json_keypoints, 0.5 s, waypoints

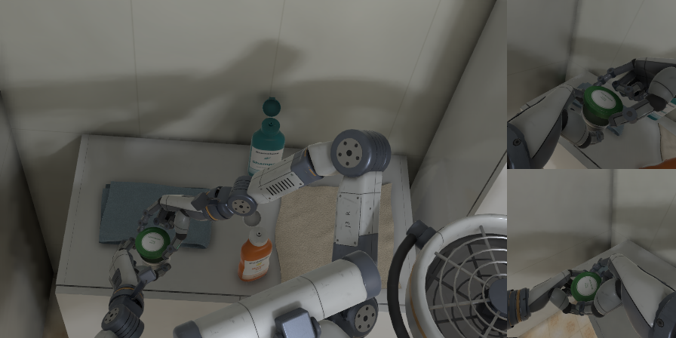R 448 -78 185, -4 68 -73, 100 -3 -8, 43, tips 19 8 125, 20 87 126, 6 45 63, -10 43 56, -22 42 51. L 448 -71 125, 4 -82 -58, -100 -5 0, 55, tips 14 -13 125, 24 -82 125, 6 -83 125, -10 -43 56, -22 -41 51. Camera -162 386 1625, 35 -42 -83, -69 -72 8
{"right": {"points": [453.3, -159.8, 273.3, 417.1, -77.6, 187.8, 479.4, -79.2, 182.7], "thumb": [18.8, 8.2, 125.0], "index": [19.6, 86.8, 125.7], "middle": [6.4, 44.6, 62.9], "ring": [-9.9, 43.1, 56.3], "little": [-21.8, 42.0, 51.1]}, "left": {"points": [443.4, 27.1, 194.5, 411.1, -72.5, 125.0, 485.6, -68.9, 125.3], "thumb": [14.3, -12.8, 124.6], "index": [23.5, -82.1, 125.3], "middle": [6.4, -82.6, 125.2], "ring": [-10.0, -43.4, 56.2], "little": [-21.7, -41.5, 51.0]}}

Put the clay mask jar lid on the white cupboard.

{"right": {"points": [472.8, -222.6, 257.8, 446.5, -141.6, 170.0, 493.5, -143.8, 166.6], "thumb": [22.4, 51.0, 114.7], "index": [20.0, 41.1, 113.3], "middle": [6.4, 44.6, 62.8], "ring": [-10.0, 43.4, 56.1], "little": [-21.5, 42.0, 51.2]}, "left": {"points": [427.0, 5.8, 143.3, 417.0, -96.0, 73.9, 475.3, -84.5, 74.0], "thumb": [20.4, -55.8, 111.6], "index": [21.5, -60.3, 122.0], "middle": [5.3, -60.8, 119.4], "ring": [-10.4, -42.8, 56.0], "little": [-21.1, -41.0, 51.6]}}
